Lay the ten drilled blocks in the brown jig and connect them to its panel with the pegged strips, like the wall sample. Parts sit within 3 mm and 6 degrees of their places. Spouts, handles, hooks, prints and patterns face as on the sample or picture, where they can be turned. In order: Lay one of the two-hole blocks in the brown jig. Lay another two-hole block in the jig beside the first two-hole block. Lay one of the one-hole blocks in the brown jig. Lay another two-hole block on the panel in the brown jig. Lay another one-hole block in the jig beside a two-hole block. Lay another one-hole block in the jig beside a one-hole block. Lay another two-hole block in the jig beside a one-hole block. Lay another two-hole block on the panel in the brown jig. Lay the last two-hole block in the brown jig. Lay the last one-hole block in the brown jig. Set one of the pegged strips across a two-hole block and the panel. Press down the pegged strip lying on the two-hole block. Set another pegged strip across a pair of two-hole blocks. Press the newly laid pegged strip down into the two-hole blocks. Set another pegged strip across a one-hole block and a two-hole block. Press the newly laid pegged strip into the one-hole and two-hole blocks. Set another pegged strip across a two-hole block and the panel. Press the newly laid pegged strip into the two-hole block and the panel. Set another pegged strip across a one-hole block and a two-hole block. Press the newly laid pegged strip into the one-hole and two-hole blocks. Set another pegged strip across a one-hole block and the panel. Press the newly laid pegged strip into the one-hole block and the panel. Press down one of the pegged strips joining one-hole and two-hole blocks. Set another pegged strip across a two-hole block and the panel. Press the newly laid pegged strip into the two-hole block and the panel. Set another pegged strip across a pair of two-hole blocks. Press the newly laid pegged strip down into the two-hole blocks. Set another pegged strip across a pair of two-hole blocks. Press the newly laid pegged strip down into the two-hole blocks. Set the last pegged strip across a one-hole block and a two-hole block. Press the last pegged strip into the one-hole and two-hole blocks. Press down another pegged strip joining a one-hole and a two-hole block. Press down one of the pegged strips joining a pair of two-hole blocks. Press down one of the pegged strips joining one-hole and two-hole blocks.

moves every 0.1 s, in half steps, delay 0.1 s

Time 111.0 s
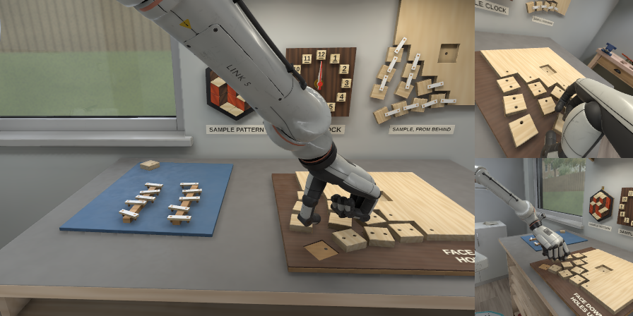C519 R545583394494598516593500536029t523532655i523601657m509562603r486557592l468557581e457468302

R417498570500488500500
R417498570502488501500r500500501l501499502
R417500570502488501500
R417500570500488503500
R419500568500488503500l500499501
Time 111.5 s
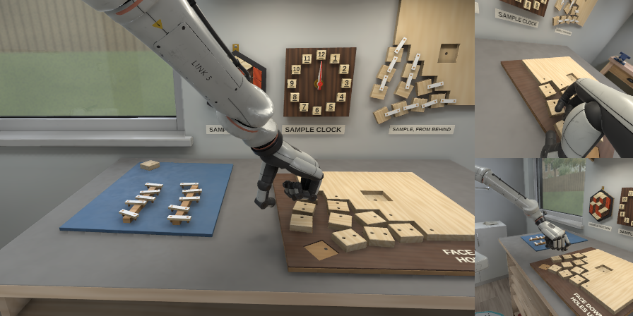C519 R525583411494599515589499545028t523532655i523601657m509562605r486557594l470556583e454469306

R419500568502488501500
R417500570502488501500
R419498568500488500500
R419498568500488500500
R420500567502488501500
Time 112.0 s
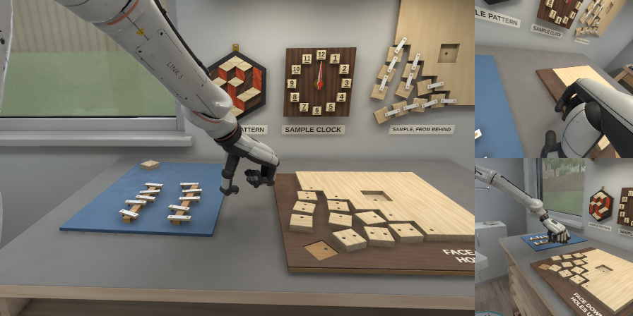C519 R500583431492599513583499555028t523532655i523601657m509562605r486557594l469555584e451471316

R420500570502488501500
R421498568502488501500
R420498567502488501500
R421498565502490501500
R420498567502488501500
